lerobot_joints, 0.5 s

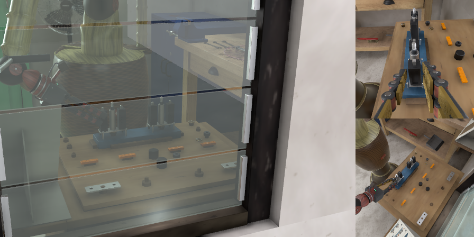R joints 43 34 34 84 40 76 22, 468 -169 114, 3 82 -57, 100 -4 0, 31. Torso joints 257. Base. Camera 1772 -566 596, -84 43 -34, 45 89 2
{"j1.pos": 42.9, "j2.pos": 34.3, "j3.pos": 33.6, "j4.pos": 84.1, "j5.pos": 40.3, "j6.pos": 75.5, "j7.pos": 21.7, "grip.pos": 23, "t1.pos": 257.3, "forward.pos": 0.0, "left.pos": 0.0, "turn_left.pos": 0.0}

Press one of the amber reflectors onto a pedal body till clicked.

{"j1.pos": 42.0, "j2.pos": 27.4, "j3.pos": 31.3, "j4.pos": 87.0, "j5.pos": 38.5, "j6.pos": 76.8, "j7.pos": 26.6, "grip.pos": 23, "t1.pos": 257.3, "forward.pos": 0.1, "left.pos": 0.0, "turn_left.pos": 0.0}
